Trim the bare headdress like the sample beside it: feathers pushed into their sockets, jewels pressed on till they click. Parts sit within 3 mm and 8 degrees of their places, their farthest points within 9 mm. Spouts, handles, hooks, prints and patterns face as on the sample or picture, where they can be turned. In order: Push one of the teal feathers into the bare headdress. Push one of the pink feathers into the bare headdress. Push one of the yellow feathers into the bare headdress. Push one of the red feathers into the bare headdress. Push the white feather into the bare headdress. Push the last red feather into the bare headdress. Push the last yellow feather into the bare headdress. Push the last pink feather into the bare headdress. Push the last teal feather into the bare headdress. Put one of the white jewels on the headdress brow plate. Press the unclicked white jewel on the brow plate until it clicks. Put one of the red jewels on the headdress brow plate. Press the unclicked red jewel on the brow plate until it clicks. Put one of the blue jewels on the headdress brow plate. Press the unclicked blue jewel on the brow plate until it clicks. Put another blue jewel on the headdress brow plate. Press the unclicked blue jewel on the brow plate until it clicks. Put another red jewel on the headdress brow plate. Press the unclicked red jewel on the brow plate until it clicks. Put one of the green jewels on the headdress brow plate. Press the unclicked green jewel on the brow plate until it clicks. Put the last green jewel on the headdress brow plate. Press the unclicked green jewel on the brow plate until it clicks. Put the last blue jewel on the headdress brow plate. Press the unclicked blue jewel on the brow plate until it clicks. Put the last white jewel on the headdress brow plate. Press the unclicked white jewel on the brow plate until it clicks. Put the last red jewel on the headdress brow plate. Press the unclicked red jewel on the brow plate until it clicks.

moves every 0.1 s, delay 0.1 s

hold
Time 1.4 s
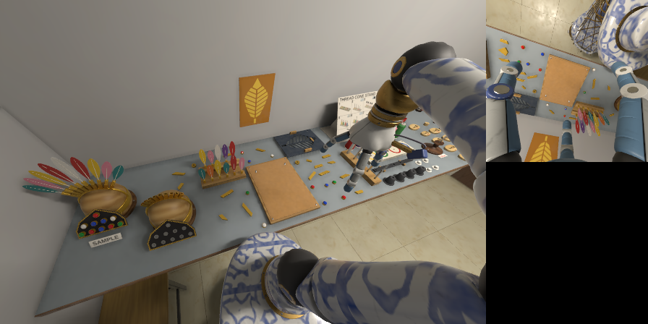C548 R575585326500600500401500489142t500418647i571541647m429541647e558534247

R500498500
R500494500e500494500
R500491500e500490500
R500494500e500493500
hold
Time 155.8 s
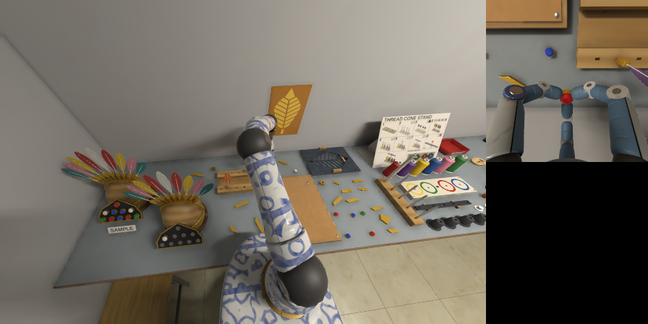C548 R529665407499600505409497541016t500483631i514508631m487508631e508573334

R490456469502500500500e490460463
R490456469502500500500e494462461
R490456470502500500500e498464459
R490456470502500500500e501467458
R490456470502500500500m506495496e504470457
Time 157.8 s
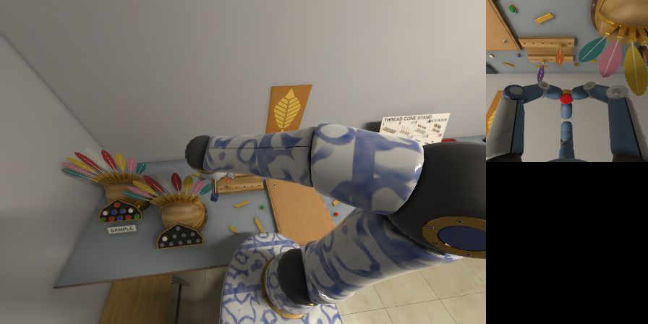C548 R475610338495585553409474533016t500483631i513508631m486507632e546529268

R460503468510500502500
R462507469509500502500
R468518471507500501500
R473529473506500501500
R477538475506500501500
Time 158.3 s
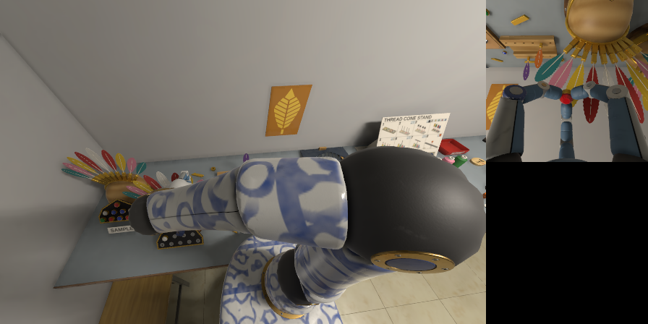C548 R454616321494574567410467528016t500483631i514507631m486507632e530529266

R481542477505499501500
R482544478504499501500
R482545477504500501500e450517483
R482545477504500501500
R482543477504499501500
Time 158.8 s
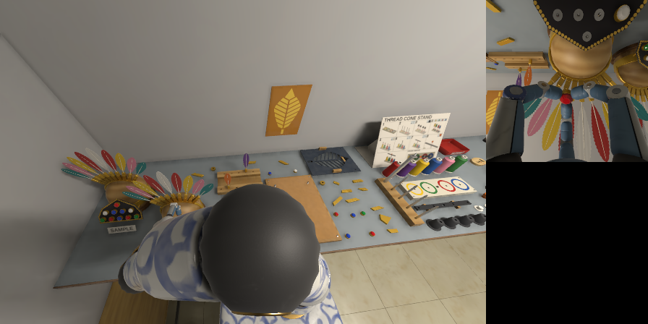C548 R444640309493566574410463524016t500483631i514507631m486507632e503534260

R484541481504499501500
R487535486503500501500
R491525493502500501500
R495514499
R499506501
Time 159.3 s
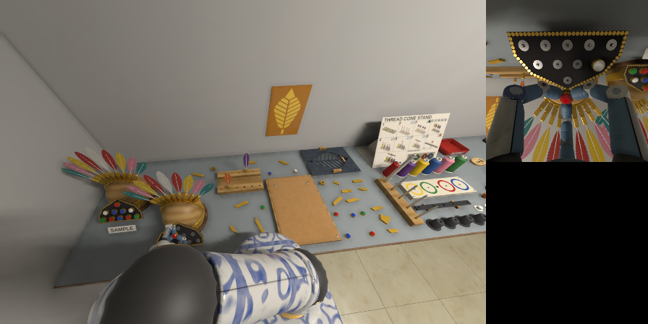C548 R437658301492561579411461522016t500483631i514507631m486507632e482548251

hold
hold
hold
R500502505
R499505509
R498508512
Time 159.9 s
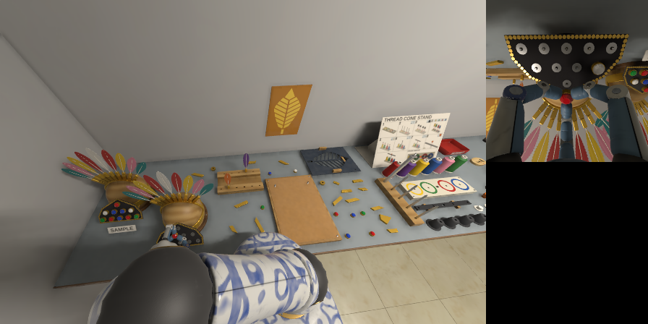C548 R436659303492561578411460522016t500483631i514507631m486507632e480549251

R498509514
R499508512
R500506509
R500503505
R500502502
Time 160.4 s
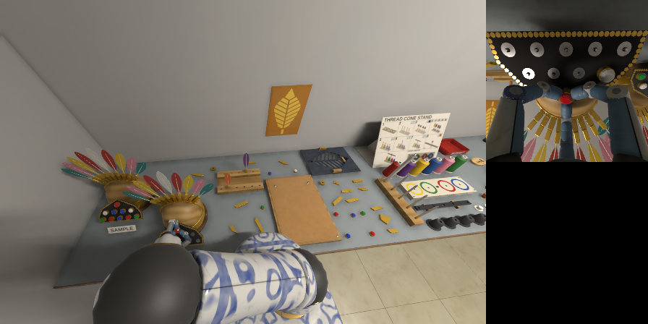C548 R435664309492561578411461522016t500483631i514507631m486507632e477552253

R500501501
Rm506494495
hold
hold
Rt500503499i497498498m503498498
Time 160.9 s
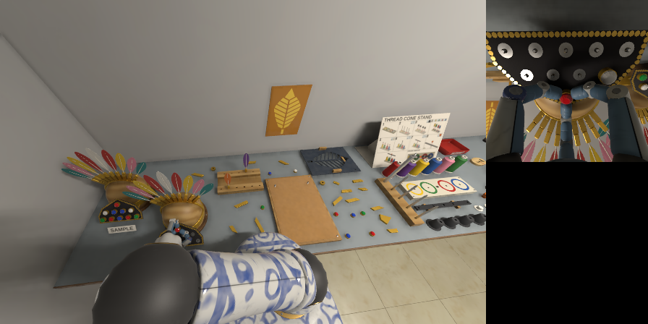C548 R435664309492562578411460522016t500483631i514507631m486507631e476553253

Rt500501500i500500501m500501500
Rt500499500i501500500
Rt500498500i501501500m499501500
Rt500498499i502501499m498501500
Rt500498500m498501500
